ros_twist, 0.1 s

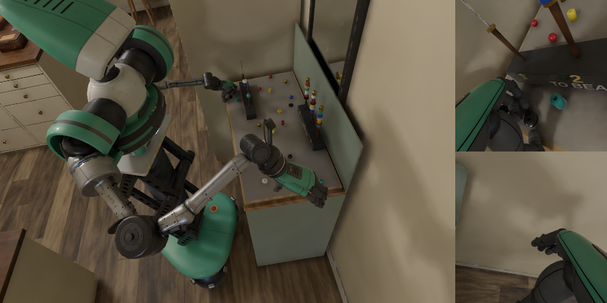R 578 -173 1159, 0 0 -100, 100 0 0, 96, tips 15 -12 123, 21 106 124, 4 106 125, -13 107 122, -28 104 102. L 168 553 808, 2 3 -100, -42 -90 -4, 20, tips 16 -22 106, 17 -71 108, 6 -44 74, -10 -40 66, -22 -39 60. Base. Camera 580 -575 1865, -25 57 -78, 96 23 -14

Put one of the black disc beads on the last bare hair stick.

right_twist: {linear: {x: 0.000, y: 0.000, z: 0.000}, angular: {x: 0.00, y: 0.00, z: 0.00}}
right_gripper: {position: 0.096}
right_thumb: {thumb_x: 0.000, thumb_y: 0.000, thumb_z: 0.000}
right_index: {index_x: 0.000, index_y: 0.000, index_z: 0.000}
right_middle: {middle_x: 0.000, middle_y: 0.000, middle_z: 0.000}
right_ring: {ring_x: 0.000, ring_y: 0.000, ring_z: 0.000}
right_little: {little_x: 0.000, little_y: 0.000, little_z: 0.000}
left_twist: {linear: {x: 0.000, y: 0.000, z: 0.000}, angular: {x: 0.00, y: 0.00, z: 0.00}}
left_gripper: {position: 0.020}
left_thumb: {thumb_x: 0.009, thumb_y: -0.014, thumb_z: 0.006}
left_index: {index_x: 0.000, index_y: 0.014, index_z: 0.003}
left_middle: {middle_x: 0.000, middle_y: 0.000, middle_z: 0.000}
left_ring: {ring_x: 0.000, ring_y: 0.000, ring_z: 0.000}
left_little: {little_x: 0.000, little_y: 0.000, little_z: 0.000}
cmd_vel: {linear: {x: 0.000, y: 0.000}, angular: {z: 0.00}}
